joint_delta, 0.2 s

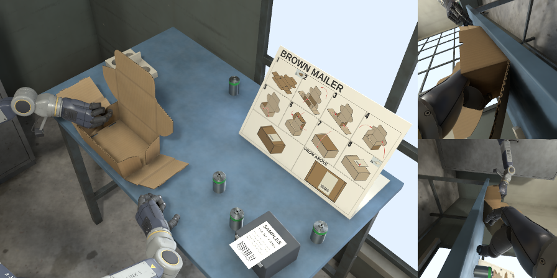R joints 68 89 -126 76 15 51 -2, 549 -280 828, 80 31 -52, -24 95 21, 62, tips 15 8 124, 23 85 125, 6 85 125, -10 40 66, -21 39 60. L joints 44 37 -65 93 53 -36 -94, 626 96 858, 92 2 -38, -2 100 -1, 0, tips 13 -40 123, 21 -51 124, 6 -52 126, -10 -43 56, -22 -41 51. Torso joints 472. Base. Camera 185 -862 1864, 45 49 -75, 74 -67 0

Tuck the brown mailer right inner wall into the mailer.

R478494506471503511514501t500500500i500499500m500499500r500500500l500500500 L502492491486508525469500t507463478i498517491m498521486r500500500l501501501 B500500500
